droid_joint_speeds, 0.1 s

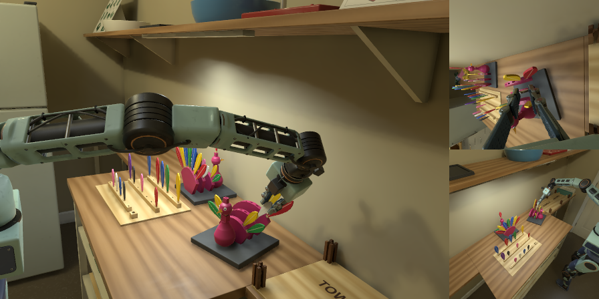R joints 36 75 45 43 -2 73 -29, 714 -65 1014, 16 64 -75, 24 -76 -60, 23. Torso joints 449. Base. Camera 136 -812 1436, 47 84 -27, 87 -49 3

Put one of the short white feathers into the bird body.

[0.01, -0.02, 0.00, 0.11, 0.00, -0.09, 0.00, 1.00, 0.000, 0.000, 0.000, 0.00]
